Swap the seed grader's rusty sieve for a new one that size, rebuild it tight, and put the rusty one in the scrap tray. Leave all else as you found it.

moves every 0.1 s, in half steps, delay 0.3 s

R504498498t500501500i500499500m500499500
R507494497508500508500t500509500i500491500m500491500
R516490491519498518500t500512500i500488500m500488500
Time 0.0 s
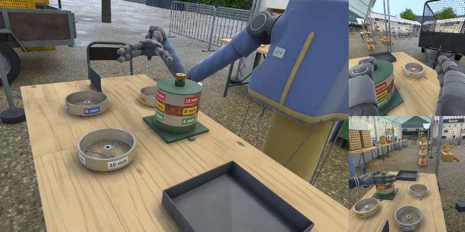C528 R477552460498507400400500502152t500408677i515590678m485590678e530620606

R523486488526496524500t500511499i500489499m500489499
R525484487529494527500t500508499i500490499m500490499
R523484488531492526500t500507500i500489500m500489500
R523484488531492526500t500506500i500488500m500488500
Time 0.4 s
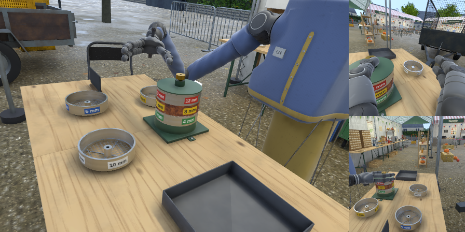C528 R479551458497515401400491501139t500418677i515580679m485580679e526615607

R525486487531490526500t500506500i500488500m500488500
R525486487530488524500t500507500i500488500m500488500
R523484488530486524500t500508500i500488500m500488500
R523486488532486523500t500508500i500488500m500488500
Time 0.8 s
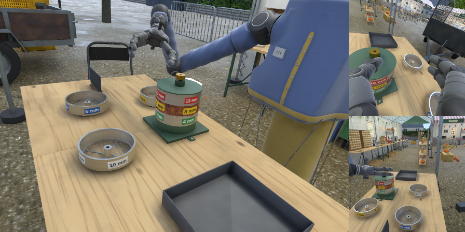C528 R483549456497536407404472492116t500427677i515566678m485566678e511598607

R522486486528486520500t500509500i500488500m500488500e446410467
R520488487525486518500t500509500i500488500m500488500e457404490
R519488489522486516500t500510500i500488500m500488500e464396502
R518488492522488515500t500510500i500495500m500495500e469396505
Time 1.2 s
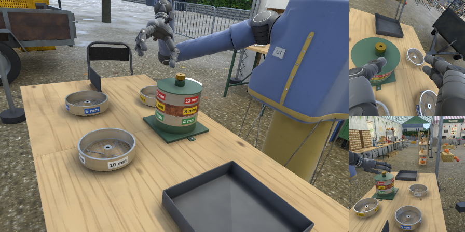C528 R488547454498555417412460476092t500437677i515552678m485552678e497579599

R518490492521488513500t500510500i500495500m500495500e475398502
R518490490521486513500t500512500i500496500m500496500e478398501
R517490488521486513500t500512500e482398493
R518490490520486511500t500505499i500494499m500494499e485400491
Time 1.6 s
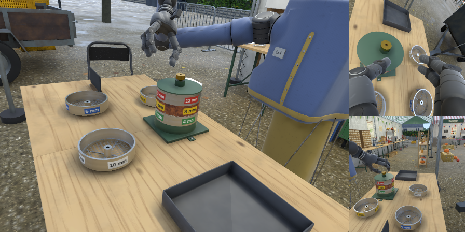C528 R492546452498569428421455459068t500450677i515540678m485540678e487551597

R519490489520484511500t500502500i500499500m500499500e487400486
R518490490520484511500t500506499i500496499m500496499
R517488488520484511500t500514497i500491498m500491498e495400478
R520492487522482510500t500502500i500501500m500501500e499386478
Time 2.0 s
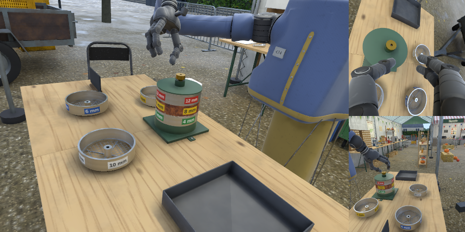C528 R495545450498578438429455445053t500460676i515535678m485535678e484534595

R521490489524480511500t500497501i500504501m500504501e500392470
R521492489524480511500e504398459
R522490486526478509500e510390452
R522490486527476508500e516384445
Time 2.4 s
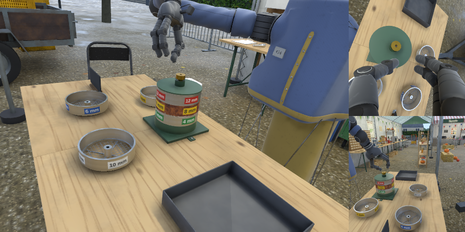C528 R498544448499587451441460430043t500467675i515532677m485532677e482511589

R524490485528474510500e521386437
R526490484527474508500e526390434
R526492484529474507500e531392426
R523494483528474505500e536402421
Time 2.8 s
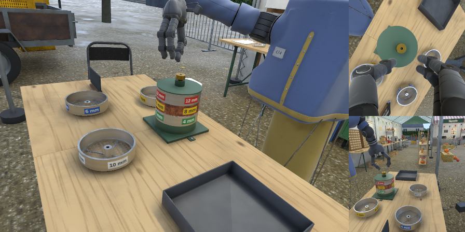C528 R503543445500596471459474413051t500463676i515536678m485536678e485480574

R521500484528474503500e538412421
R520504487527474501500e538424421
R514502492518484501500e525454448
Re511484480
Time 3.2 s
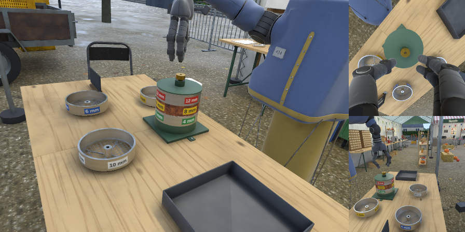C528 R507542443500599490476490403051t500463676i515536678m485536678e491463561

hold
hold
hold
hold
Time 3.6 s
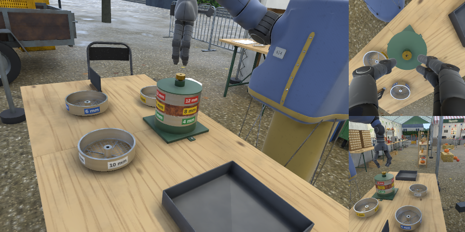C528 R509543442500600500486500401051t500463676i515536678m485536678e497451550

hold
hold
R504496500
R506496498
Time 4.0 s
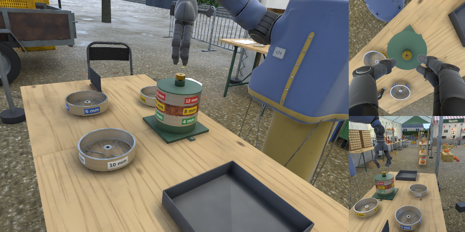C528 R509543442500600500486500401051t500463676i515536678m485536678e497451549

R506496498
hold
hold
R504518498t500502500i500498500m500498500e501496502
R504538498t500511500i500489500m500489500e506490499
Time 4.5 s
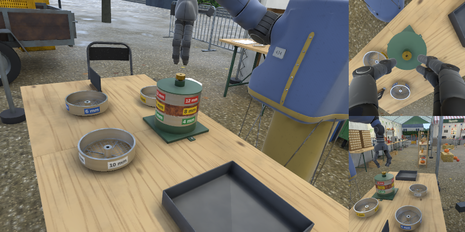C528 R509543442500600500486500401051t500463676i515536678m485536678e497451549

R503548497t500512500i500488500m500488500e508488499
R504546498t500503500i500498500m500498500e508486499
R504542500t500512496i500491497m500491497e510484498
R504534500t500503499i500498499m500498499e510484498
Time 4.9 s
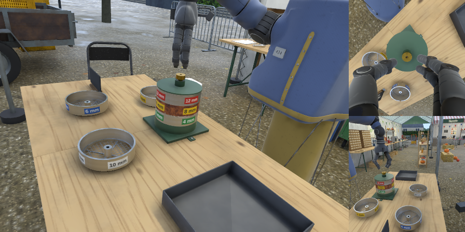C528 R509547442500600500486500401045t500466677i515533678m485533678e498450549

R502518499t500512497i500490498m500490498e506492499
Rt500506499i500496500m500496500
Rt500502500i500499500m500499500
Rm500501500
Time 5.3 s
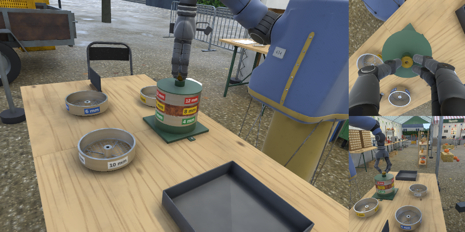C528 R509556442500600501486501401025t500476675i515523676m485523676e501445548

R503506497
Rt500503500
Rt500505499m500499500
Rt500507498
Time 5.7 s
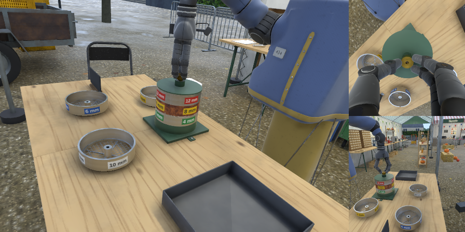C528 R509556442500600501486501401024t500476675i515522677m485522677e501444547

R503498497498492501500t500508498i500498500m500498500
R503498497498460501500t500509498m500497500
R501498497498424501500i500497499m500497499e506488499
R500498496498408501500t500510497i500496499m500497499
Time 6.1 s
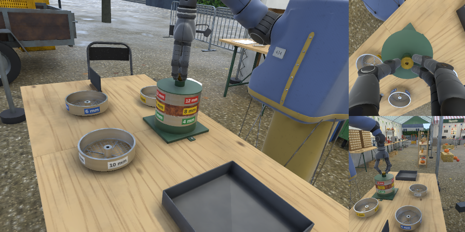C528 R509557442500600500486500401025t500474676i515522677m485522677e501445548

R503496497500404500500t500511497i500494499m500495499e513482499
R505496496500402500500t500512496i500493498
R505496496497402499500t500513496i500492498m500495499e514482498
R506496498497400499500t500514495i500492497m500495498
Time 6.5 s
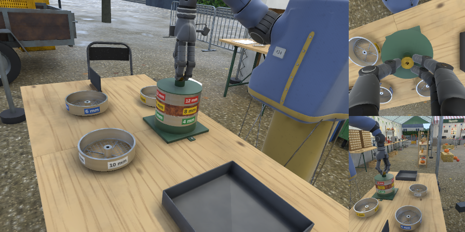C528 R509558442500600500540500408024t500475676i515522677m485521677e504441547

R506494499498398501500t500515495i500491497m500494498
R503496497498398501500m500493498e515480495
R504496498500398500500t500516494i500490497
R504494500498396501500e518478497
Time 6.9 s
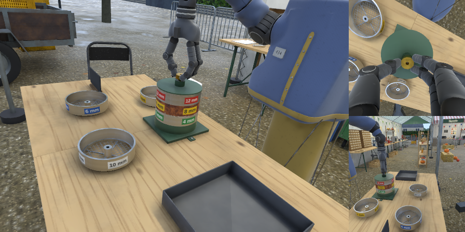C528 R509558442500600500586500449023t500475676i515522677m485520677e506438547

R506496499497398499500t500517493i500487496m500491497
R505496502500400500500e518480497
R503496503498398501500t500518493i500485495
R502496504498400501500e520478496
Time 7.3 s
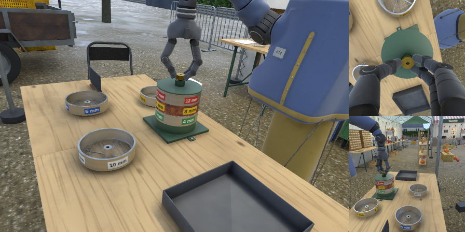C528 R509558441500600500595500532022t500477676i515523678m485519677e511432545

R502496504500400500500t500519493i500484495m500491497
R501496502500402500500t500520492e520478491
R499496503498400501500
R499496503498402501500t500521491i500483494m500489496e522478495
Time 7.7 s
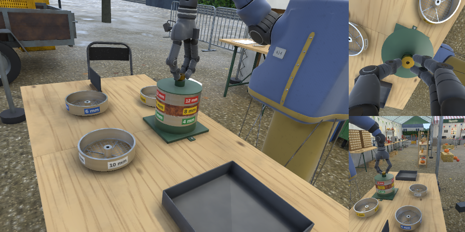C528 R510558441500600500548500588021t500477676i515523677m485519677e516426543

R496496502498402501500
R496496502498400501500t500523490i500482493m500488495e524478490
R496496500498400501500
R496496500498400501500t500524489i500481493m500488495e526480489
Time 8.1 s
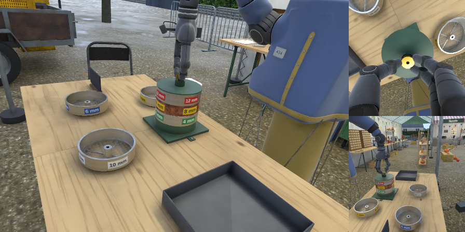C528 R510557441500600500484500599021t500477676i515523677m485519677e520423542

R497496497497400499500
R497496497498402501500t500525489e527480486
R496496495498414501500t500512496i500491497m500494498e509492492
R498496494498432501500t500499500i500500501m500501500e479516507
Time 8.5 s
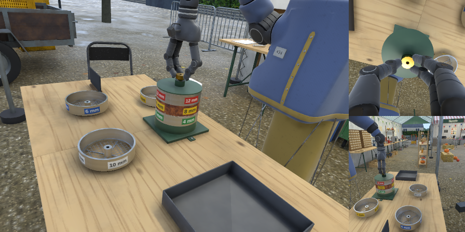C528 R510558442500600500421500562021t500477676i515522677m485518676e526417540

R498496494498456501500t500498500i500502500m500502500e471524513
R499496494500480500500t500498500i500503500m500503500
R502496495t500498500i500504500m500504500
Rt500497499i500505500m500508500
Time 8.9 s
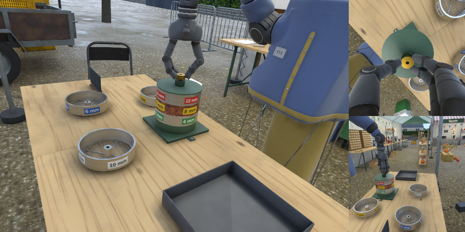C528 R510557442500600500400500503023t500475676i515523677m485518677e528416539

Rt500496500i500504500m500508501
R502496499500502500500i500503500
R502498499500530500500m500503501e460534517
R504498498500570500500
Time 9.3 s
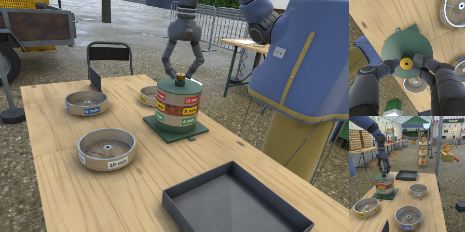C528 R509557441500600500400500494031t500471676i515526678m485524677e526417539

R503500501500592500500
R504496498503596501500
R506496498503596501500
R504498498503598501500
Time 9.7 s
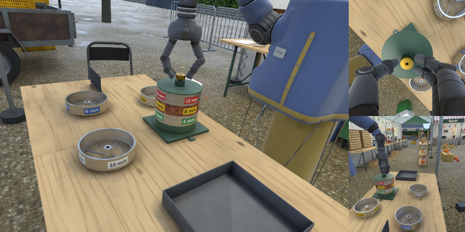C528 R509557442500600500402501520038t500468676i515529678m485529678e520422543

R500500500502598499500e475526507
R502498499502596499500
R504498498503598501500
R504498498501598502500e478526505
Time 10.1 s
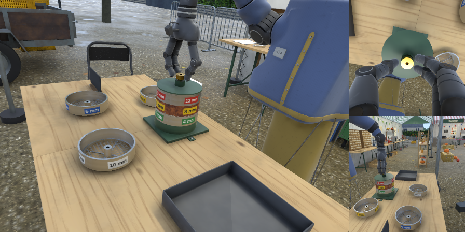C528 R509557441500600500441500580039t500468676i515529678m485529678e514428545

R502498499501598502500
R502496499502598499500
R504498498502598499500e481524502
R504500498503598501500
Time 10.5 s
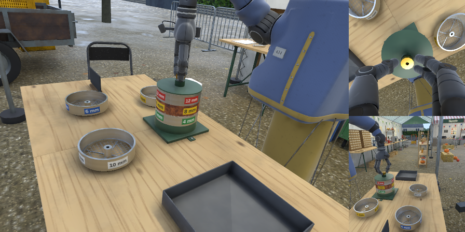C528 R509557441500600500510500599039t500468676i515529678m485529678e510433546

R504496498503596501500
R502496499502594499500e485520505
R502498499500588500500e498504501
R504498498501588502500
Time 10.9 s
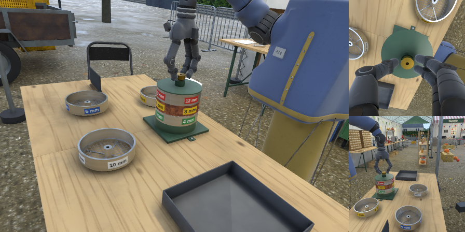C528 R509557441500600500574500567039t500468676i515529678m485529678e506438547

R504498498503592501500e487518501
R502498499502596499500
R502498499502598499500e484522503
R504498500502598499500
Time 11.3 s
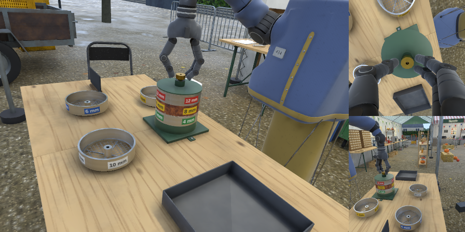C528 R509557441500600500600500504039t500468676i515529678m485529678e504440547

R504498500503596501500e486520502
R504498498503596501500
R502498499503598501500e486522502
R502498499500598500500t500504500i500496500m500496500
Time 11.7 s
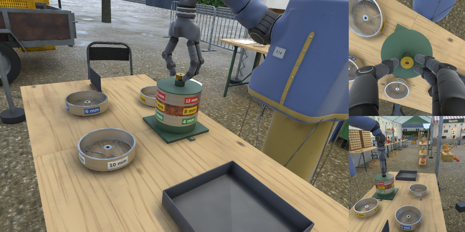C528 R509557441500600500577500436039t500468676i515529678m485529678e501445548

R502498499500598500500e486522504
R504498498502598499500t500504500m500496500
R504498498503598501500t500504500i500496500m500496500e488520498
R504498498503590501500t500499500m500496500
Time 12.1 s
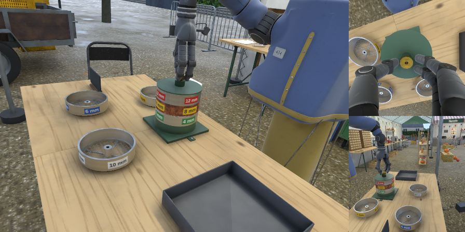C528 R509557441500600500513500401037t500469676i515529678m485529678e498449548

R504498498500556500500t500499500i500496500m500496500
R502498499500520500500i500496501m500496501
Rm500496501
Ri500496500m500495500
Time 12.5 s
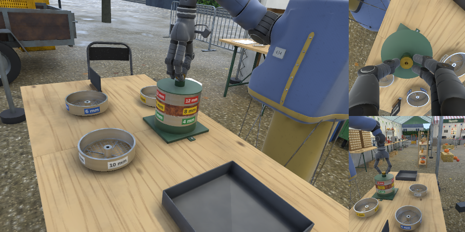C528 R509557441500600500445500417030t500472677i515524678m485524678e496453548

R504498498500492500500i500494500m500494500
R504498498500460500500t500505498i500496498m500495498e504492498
R504496500498424501500t500517495i500489496m500488495
R504496500498406501500t500527489i500481491m500481491e510484502
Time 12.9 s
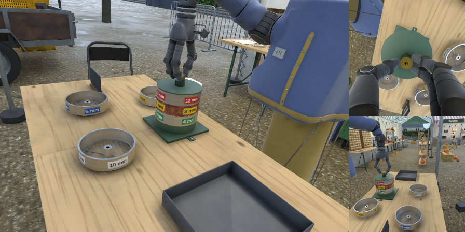C528 R509557441500600500438500422027t500470677i515521678m485520679e496453548

R504496500498402501500t500529488i500478490m500478490
R504496498500402500500t500528488i500477490m500477490e511482500
R504496498500402500500
R504496498498404501500e511484500
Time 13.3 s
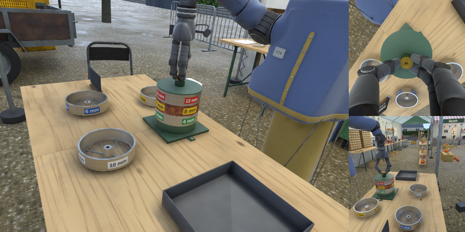C528 R509557441500600500490500401022t500474676i515518678m485517678e498450548

R503496501498402501500
R503496501500404500500e511482500
R502496499500404500500
R502496499498402501500e513482499
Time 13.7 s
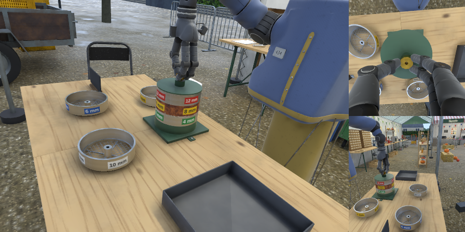C528 R509557441500600500559500419021t500474676i515518678m485517678e501445548

R502496499498404501500
R500496500498402501500e514480498
R500496500500404500500
R500496500500404500500
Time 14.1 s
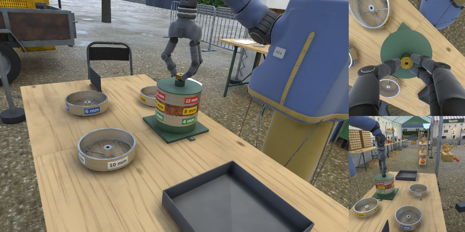C528 R510557441500600500596500471021t500474676i515519678m485517678e503442547

R500496500498404501500e515482500
R500496500497402499500
R499496498498404501500e516480497
R499496498498404501500
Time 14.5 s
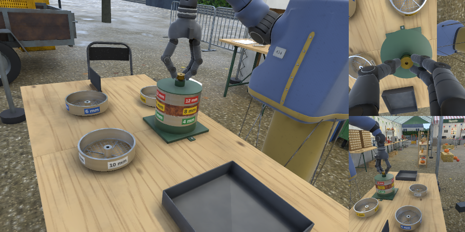C528 R510557441500600501591500542021t500474675i515519678m485517678e506438546

R499496498498404501500e517478495
R499496498498404501500
R498496496498404501500
R498496496497402499500e520480496
